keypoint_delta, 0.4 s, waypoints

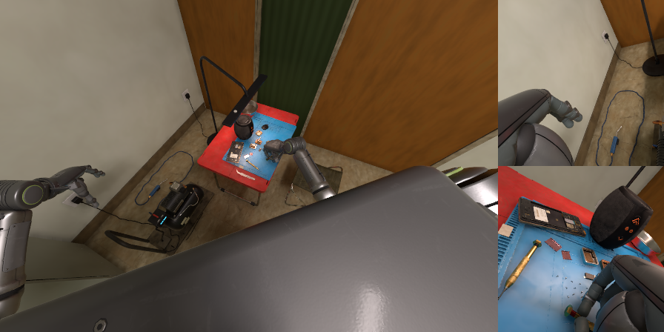R 122 804 544, 0 100 0, -62 0 78, 0, tips 21 45 127, 22 64 129, 8 52 77, -11 49 69, -25 48 63. L -597 604 266, 0 100 0, 34 0 -94, 114, tips 18 13 147, 28 -124 148, 8 -124 149, -12 -48 78, -26 -47 71. Camera 804, 0 85 52, 100 0 0

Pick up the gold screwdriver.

R500503500504499495498499502t501507497i501493497m500501498r499503498l500502498 L500500500t500500500i500500500m500500500r500499500l500500500
